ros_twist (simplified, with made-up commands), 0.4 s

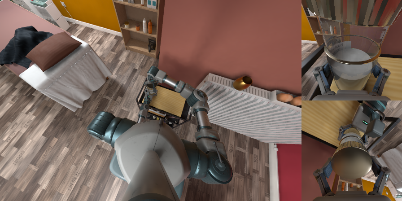R 465 161 982, 15 9 -98, -52 85 0, 91. L 479 161 865, 98 3 -17, 3 -100 0, 92. Base. Camera 40 20 1747, 34 12 -93, 33 -94 0

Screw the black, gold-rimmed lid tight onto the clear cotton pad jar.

right_twist: {linear: {x: 0.002, y: 0.000, z: -0.025}, angular: {x: -0.13, y: 0.24, z: 0.00}}
right_gripper: {position: 0.075}
left_twist: {linear: {x: 0.000, y: 0.000, z: 0.000}, angular: {x: 0.00, y: 0.00, z: 0.00}}
left_gripper: {position: 0.079}
cmd_vel: {linear: {x: 0.000, y: 0.000}, angular: {z: 0.000}}
